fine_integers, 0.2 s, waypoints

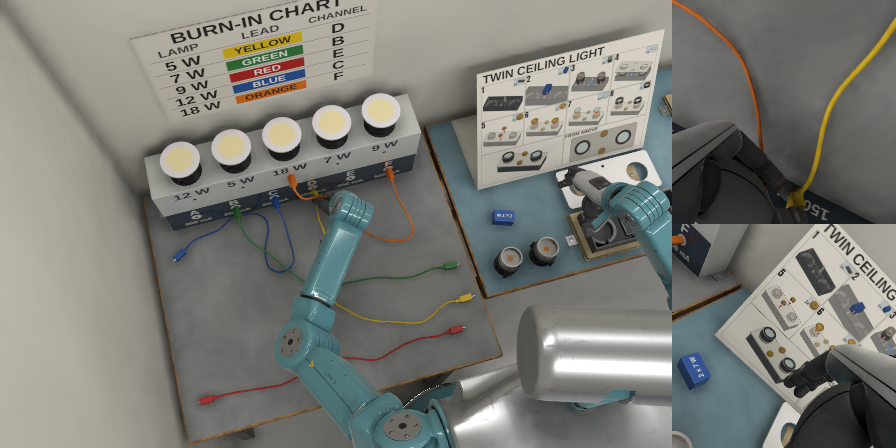R 443 -271 154, -8 0 -100, 100 0 -8, 96, tips 15 -12 123, 21 106 124, 4 106 125. L 649 234 52, 66 55 -50, -5 71 71, 1, tips 14 -36 124, 16 -59 126, 7 -45 62. Base. Camera 63 342 1445, 35 -9 -93, -27 -96 -1
44306,-27064,15363,-21816,-21807,803,9600,1503,-1200,12308,2122,10562,12426,404,10631,12533,64918,23395,5199,2945,22394,9543,143,1410,-3561,12404,1563,-5896,12561,671,-4512,6245,0,0,0

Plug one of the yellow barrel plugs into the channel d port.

44315,-27058,15345,-21815,-21808,806,9600,1500,-1198,12309,2123,10560,12426,403,10630,12534,65359,23479,5301,2951,22374,9543,22,1591,-4813,11998,1767,-4545,12071,667,-4519,6243,-5,1,2
